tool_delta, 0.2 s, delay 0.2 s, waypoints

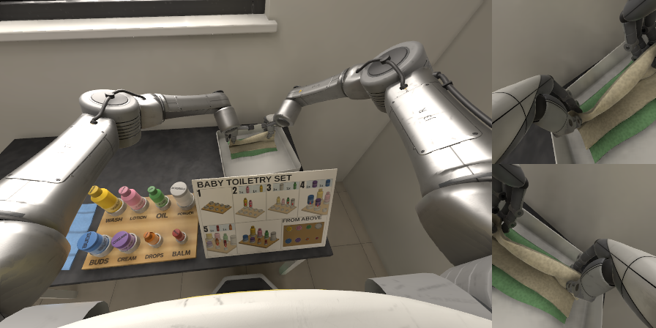R 109 615 650, -1 100 0, -23 0 97, 2, tips 18 45 133, 25 61 135, 6 64 134, -11 58 131. L -62 616 618, 0 100 0, 13 0 -99, 1, tips 18 -45 133, 26 -62 136, 6 -62 135, -11 -56 132. Base. Head -4 52. Camera 691, 0 79 61, 100 0 0

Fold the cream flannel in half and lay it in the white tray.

R500517519500499500498t500509496i499492497m500497499r500500500 L498483517500499500499t501487494i497512496m500505497r500500500 B500499500 E502499
